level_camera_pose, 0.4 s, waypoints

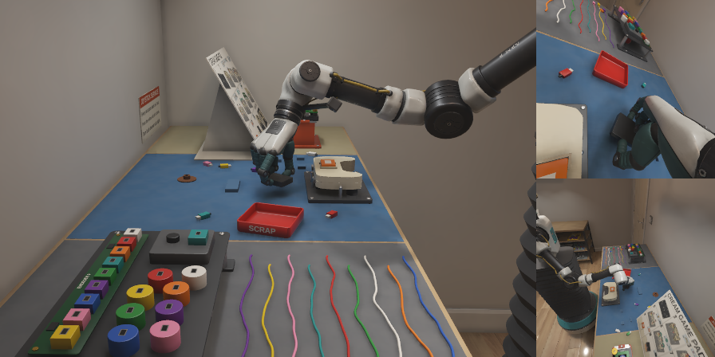R 19 351 1036, 0 100 0, -61 0 -79, 23, tips 17 20 106, 17 73 108, 6 44 66, -10 41 59, -21 40 54. Base. Camera 372, 0 31 95, 100 0 0
R505588509500600500439500421023t500500500i500500500m500500500r500500500l500500500 B500500500

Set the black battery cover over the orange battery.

R514578512501600500416501446008t500502499i501496499m500500501
